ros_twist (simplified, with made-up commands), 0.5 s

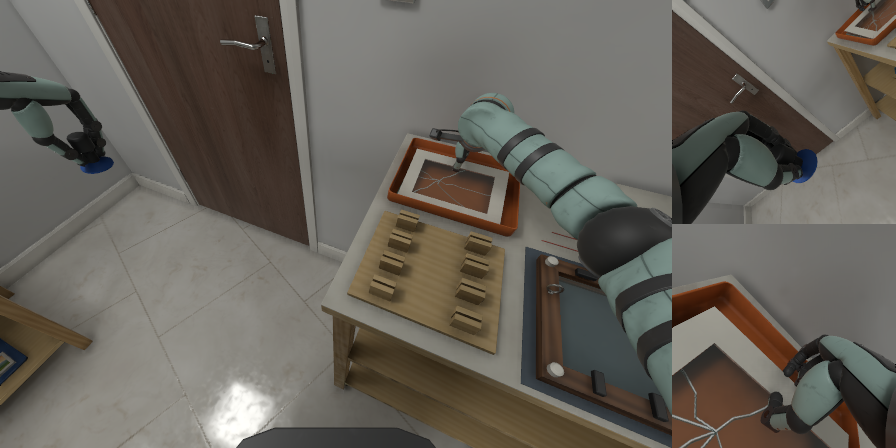R 725 -299 872, 0 0 -100, 90 -44 0, 13, tips 14 20 91, 15 56 91, 6 37 56. L 464 320 1103, 0 0 -100, -95 30 0, 6, tips 13 -29 105, 18 -50 106, 4 -46 104. Base. Head 0 41. Camera 161 1 1330, 63 0 -77, 0 -100 0

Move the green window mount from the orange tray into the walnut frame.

right_twist: {linear: {x: 0.000, y: -0.001, z: 0.065}, angular: {x: 0.00, y: 0.00, z: 0.00}}
right_gripper: {position: 0.009}
right_thumb: {thumb_x: 0.000, thumb_y: 0.000, thumb_z: 0.000}
right_index: {index_x: 0.000, index_y: 0.000, index_z: 0.000}
right_middle: {middle_x: 0.000, middle_y: 0.002, middle_z: -0.003}
left_twist: {linear: {x: 0.000, y: 0.000, z: 0.000}, angular: {x: 0.00, y: 0.00, z: 0.00}}
left_gripper: {position: 0.000}
left_thumb: {thumb_x: 0.003, thumb_y: -0.009, thumb_z: -0.004}
left_index: {index_x: 0.001, index_y: 0.006, index_z: -0.002}
left_middle: {middle_x: 0.000, middle_y: 0.000, middle_z: 0.000}
cmd_vel: {linear: {x: 0.000, y: 0.000}, angular: {z: 0.000}}
head: {pan: 0.00, tilt: 0.00}
